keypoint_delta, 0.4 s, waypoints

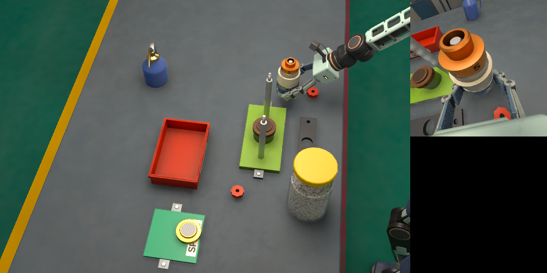R 230 1344 1191, -70 71 11, 17 2 99, 74. Camera 1416, -3 80 59, 100 4 0

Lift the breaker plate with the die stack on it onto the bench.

R495525529502501511498499493
